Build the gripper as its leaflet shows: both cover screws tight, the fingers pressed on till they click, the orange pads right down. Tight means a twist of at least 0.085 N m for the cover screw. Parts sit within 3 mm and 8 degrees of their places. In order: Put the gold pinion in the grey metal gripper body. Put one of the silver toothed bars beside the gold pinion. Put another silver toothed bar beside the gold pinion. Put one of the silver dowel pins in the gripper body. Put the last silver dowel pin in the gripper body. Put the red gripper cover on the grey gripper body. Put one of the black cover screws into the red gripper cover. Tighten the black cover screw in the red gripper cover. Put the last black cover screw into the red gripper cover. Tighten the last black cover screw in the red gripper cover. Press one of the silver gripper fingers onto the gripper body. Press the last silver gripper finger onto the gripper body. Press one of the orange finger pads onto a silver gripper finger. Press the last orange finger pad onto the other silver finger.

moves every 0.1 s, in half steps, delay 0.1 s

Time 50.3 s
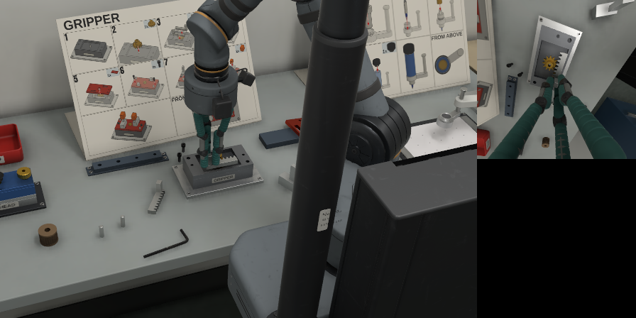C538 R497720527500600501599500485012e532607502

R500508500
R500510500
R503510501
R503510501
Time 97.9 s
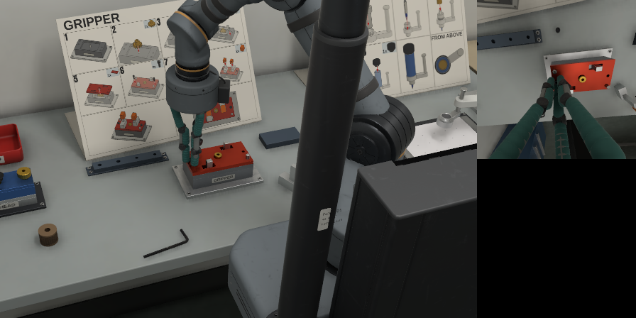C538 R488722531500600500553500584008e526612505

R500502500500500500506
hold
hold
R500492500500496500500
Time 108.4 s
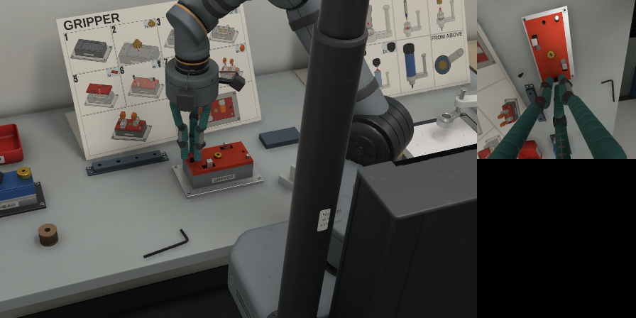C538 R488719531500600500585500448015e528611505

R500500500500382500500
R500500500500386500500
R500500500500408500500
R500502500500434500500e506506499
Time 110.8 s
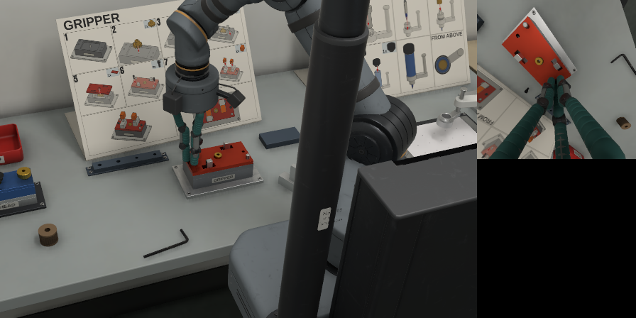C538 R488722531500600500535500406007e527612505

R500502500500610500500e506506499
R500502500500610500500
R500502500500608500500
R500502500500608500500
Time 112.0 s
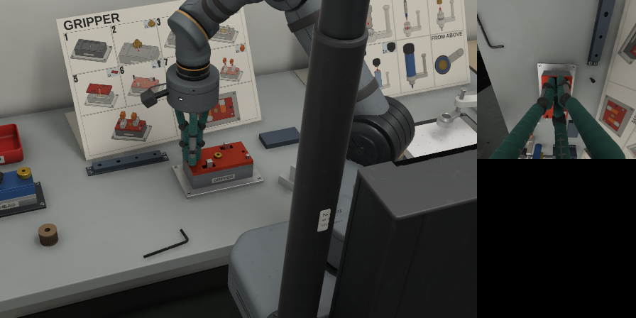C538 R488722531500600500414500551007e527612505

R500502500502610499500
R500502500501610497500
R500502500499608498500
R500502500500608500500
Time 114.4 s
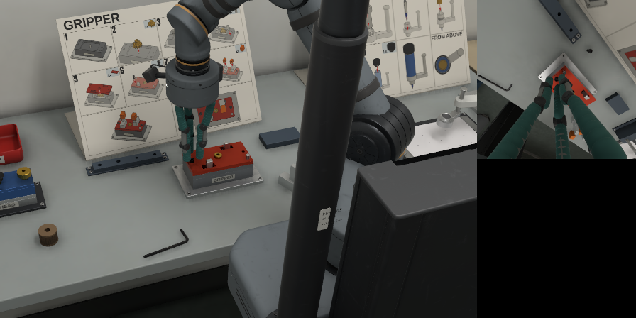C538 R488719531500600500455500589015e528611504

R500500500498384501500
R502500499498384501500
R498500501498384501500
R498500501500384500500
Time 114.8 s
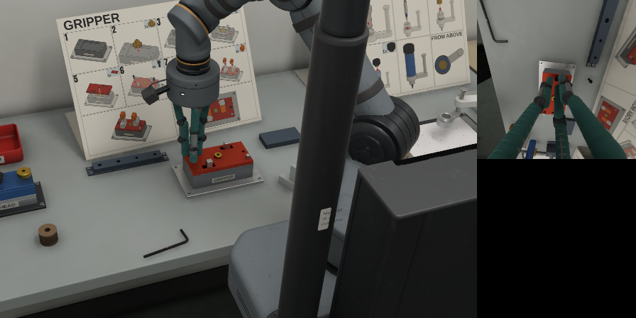C538 R488719531500600500403500523015e529612504

R500500500500384500500
R500500500500382500500
R500500500498384501500
R500502500498384501500
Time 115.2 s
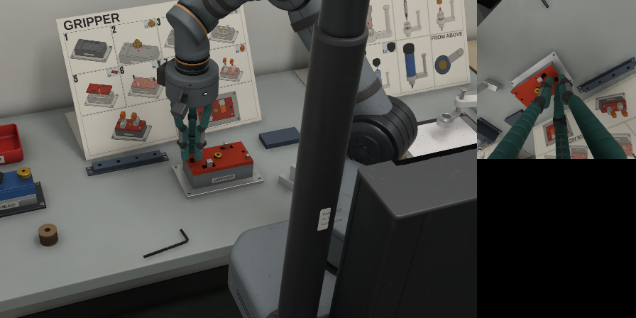C538 R488719531500600500420500440015e528611504

R500502500498384501500
R500500500500384500500
R500500500500384500500
R500500500500384500500
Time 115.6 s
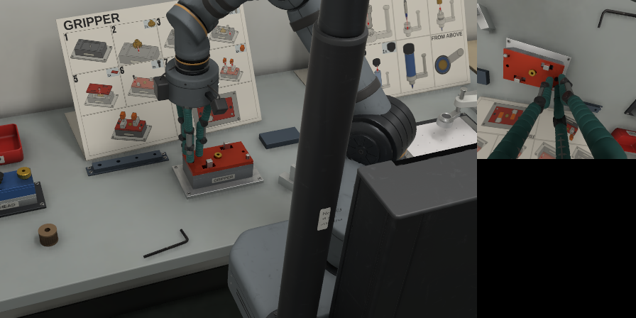C538 R488719531500600500493500400015e528611505

R502500499500384500500
R500500500500382500500
R500500500498382501500
R500500500498384501500e503504501
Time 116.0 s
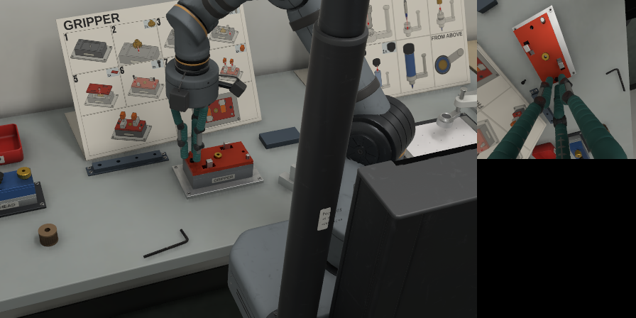C538 R488719531500600500573500431015e528611505

R500500500500384500500
R500500500500384500500
R500500500500388500500
R500500500500408500500
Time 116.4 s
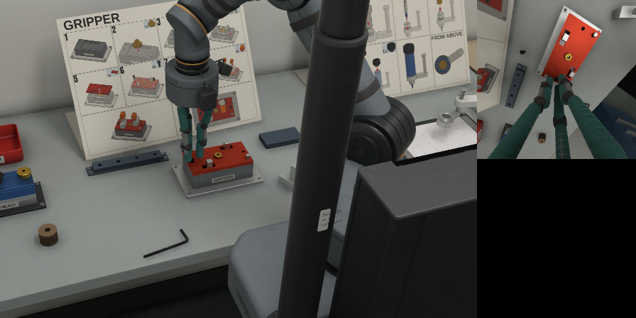C538 R488719531500600500599500510015e528611505

R500502500501434502500
R500510500500464500500
R500520500
R498516501
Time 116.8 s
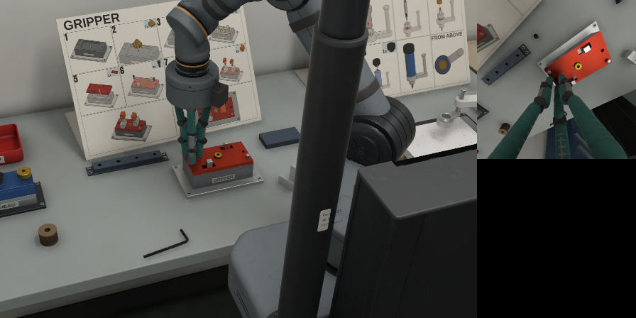C538 R488721531501600500587499550015e527612505

hold
hold
hold
hold
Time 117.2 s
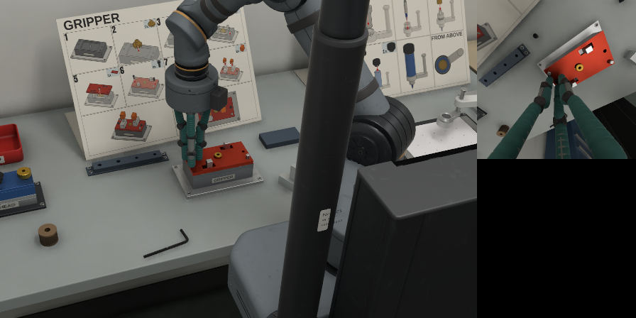C538 R488722531501600500587499550015e526613505

R500500500500502500485
R500500500500510500500
R500500500500536500500
R500500500500564500500
R500500500500590500500
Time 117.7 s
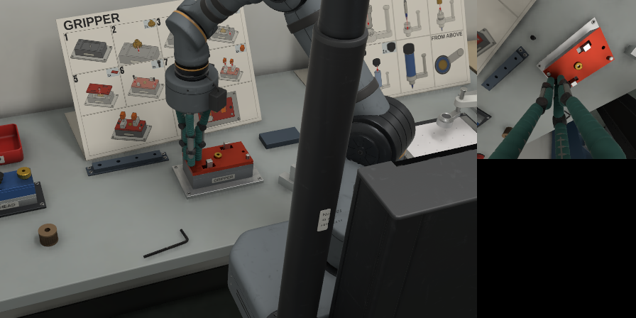C538 R488722531501600500592499539010e526612505

R500500500500608500500e504502500
R500500500500616500500
R500500500500618500500
R500500500500618500500
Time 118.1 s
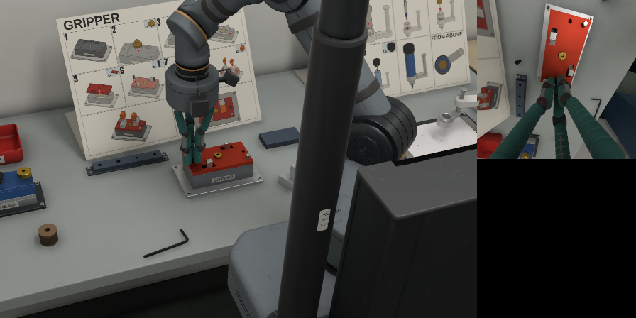C538 R488722531500600500594500465009e527613505

R500500500500618500500
R500500500499616498500e503506501
R500500500499616498500
R500500500500618500500
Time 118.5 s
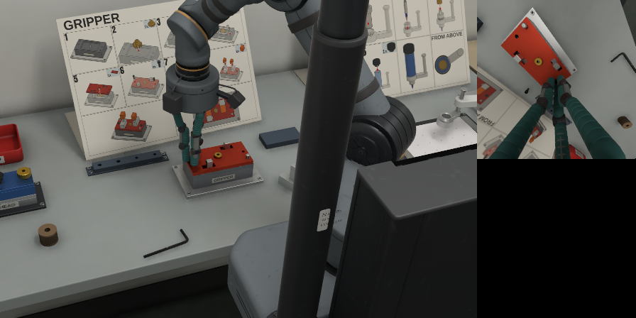C538 R488722531500600500533500406008e527613505

R500500500500618500500
R500500500500618500500
R500500500500618500500
R500500500502616499500
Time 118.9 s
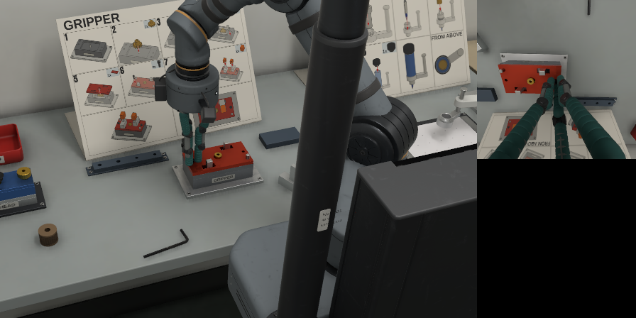C538 R488722531500600500448500415008e527613505

R500500500502616499500
R500500500500618500500
R500500500500618500500e503506501
R500500500500618500500
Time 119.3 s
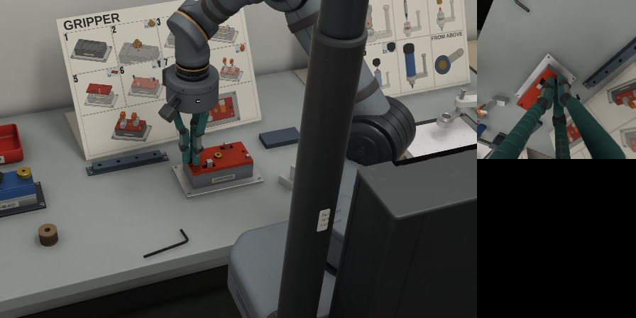C538 R488722531500600500401500485008e527612505

R500500500500618500500
R500500500500618500500
R500500500500616500500
R500500500500616500500
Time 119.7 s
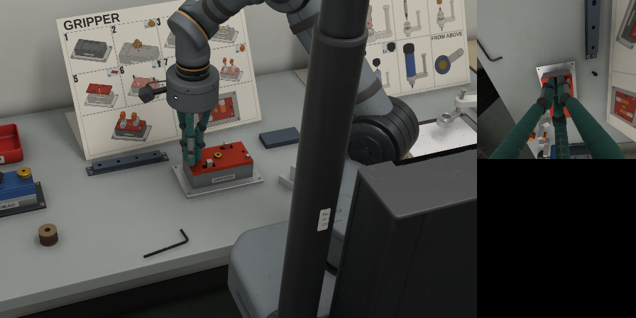C538 R488722531500600500426500567008e527613505

R500500500499618498500
R500500500501618497500
R500500500502614499500e501502497
R500500500500592500500
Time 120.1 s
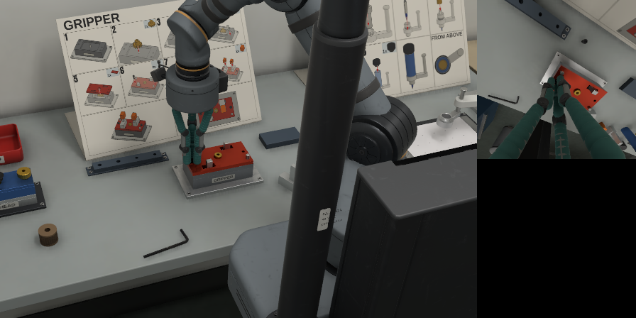C538 R488722531500600500504500600007e527613505

R500500500500566500500
R500500500500536500500
R500500500500512500500
hold
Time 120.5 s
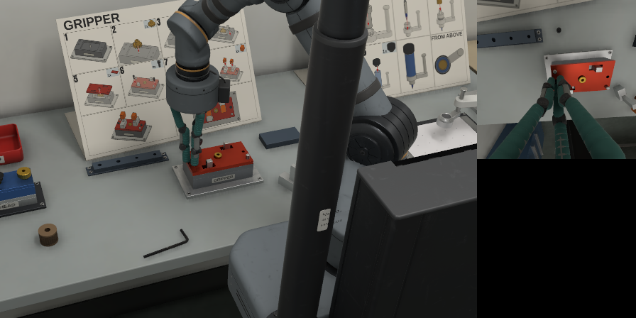C538 R488722531500600500553500585007e527613505

hold
R500500500500500500510
R500500500500500500507
hold
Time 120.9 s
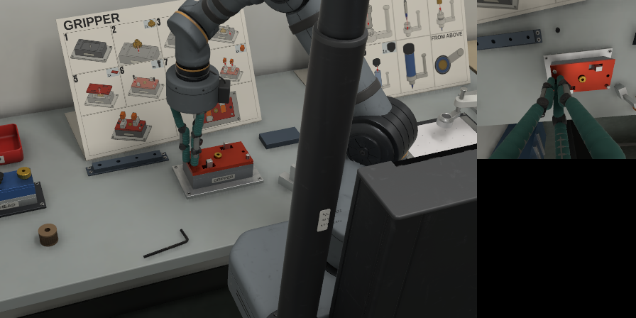C538 R488722531500600500554500584010e527613505

hold
R500494500500496500500
R500482500500492500500
R500480500500474500500
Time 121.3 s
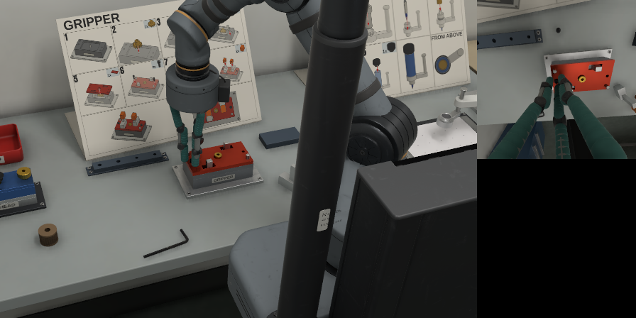C538 R488721531500600500552500586014e527613505

R500490500500444500500
R500498500500418500500
R500500500500398500500
R500500500500386500500
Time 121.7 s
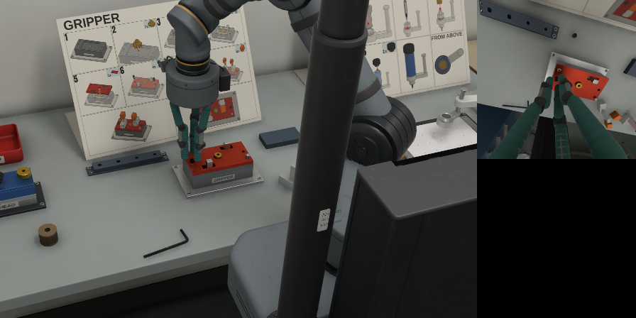C538 R488719531500600500508500600014e528611504

R500500500500384500500
R500500500498384501500
R500500500498384501500
R500500500500384500500
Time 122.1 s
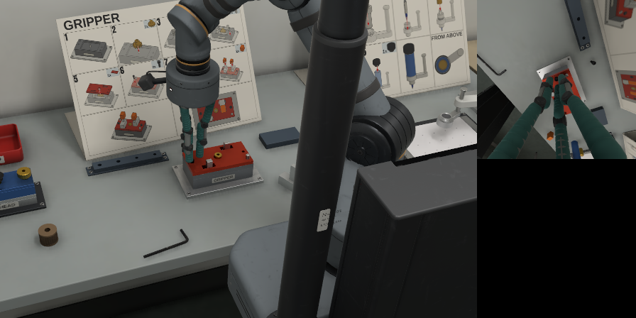C538 R488719531500600500429500570014e528611504

R500500500500384500500
R500500500500382500500e504506500
R500500500498384501500
R500500500498384501500
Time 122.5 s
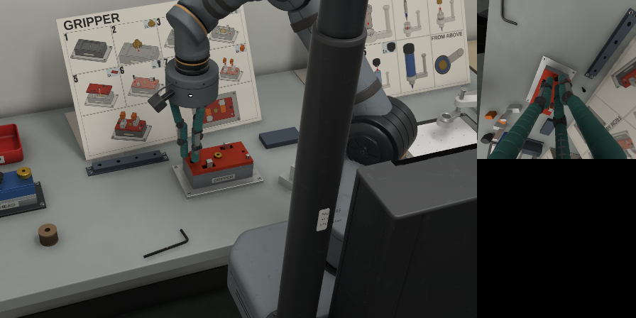C538 R488719531500600500400500490014e528612504

R498500501499384503500
R498500501501382502500
R502500499500384500500
R500500500500384500500
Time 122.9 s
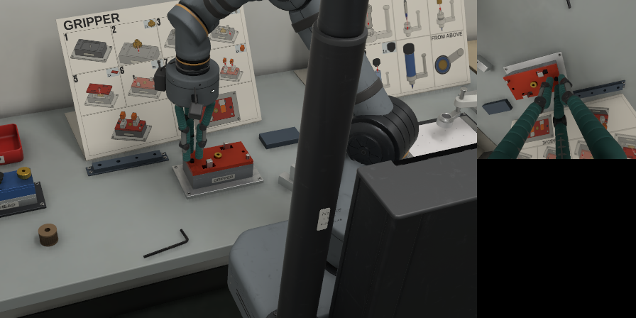C538 R488719531500600500443500418014e529612505

R500500500500384500500
R500500500500384500500
R500500500500384500500
R500500500500384500500
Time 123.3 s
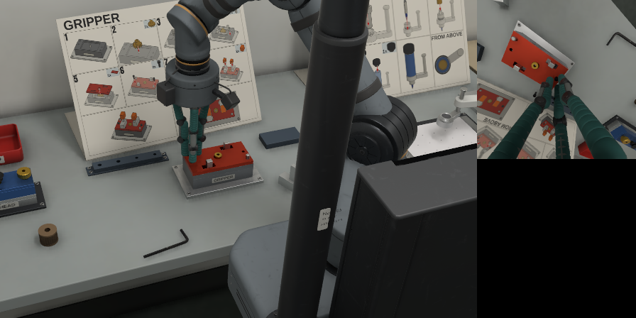C538 R488719531500600500526500403014e528611504

R500500500500384500500
R500500500500382500500
R500500500500382500500
R500500500500384500500e502504499
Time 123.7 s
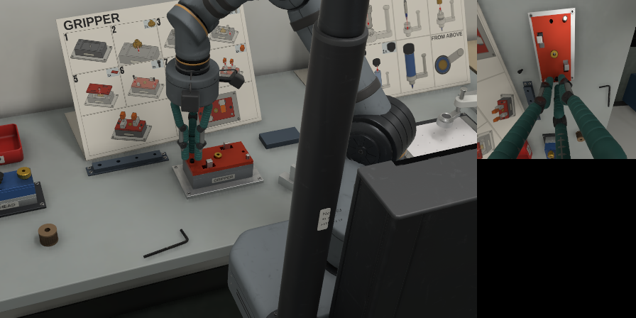C538 R488719531500600500591500458014e528611505

R500500500500384500500
R502500499500396500500
R500500500500420500500
R500508500500450500500
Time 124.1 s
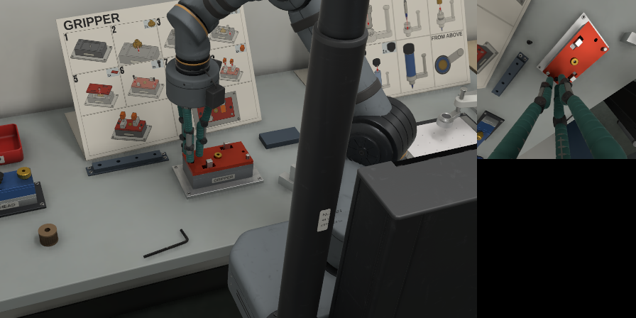C538 R488719531500600500593500536014e528611504

R500518500500478500500
R500518500
R500510500
hold
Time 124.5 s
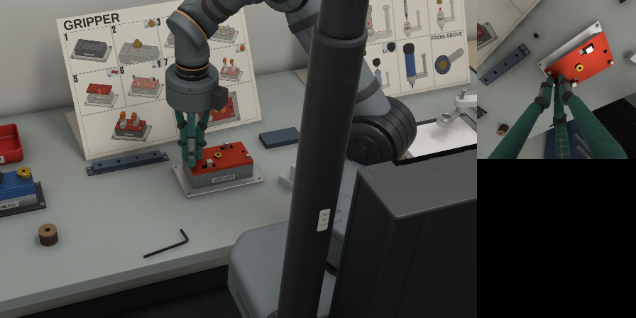C538 R488722531500600500586500550014e527613505

hold
hold
R501498502500502500486
R501498502500510500500
R498498501500536500500
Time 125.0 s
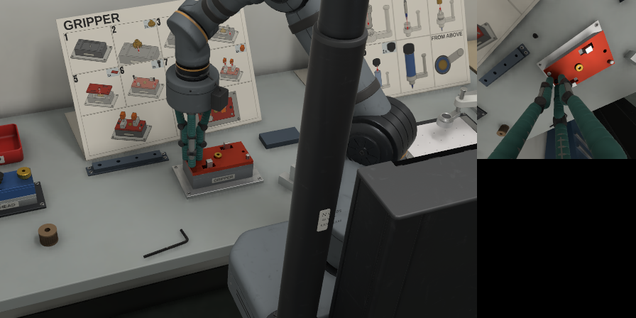C538 R488722531500600500587500549013e527613505

R498500501500564500500
R500500500500590500500
R500500500500608500500
R500500500499616498500e503506501
